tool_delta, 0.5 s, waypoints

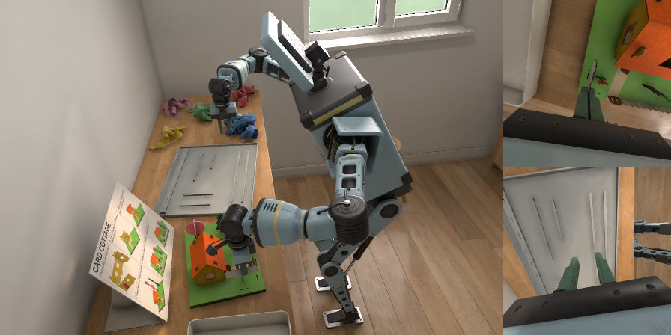R -196 825 1505, 0 100 1, 100 0 5, 30. L -117 932 797, 1 100 0, -19 0 98, 1. Base. Camera 1036, -6 57 82, 100 10 0

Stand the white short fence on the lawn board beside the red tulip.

L501502521500500499499 B500500500
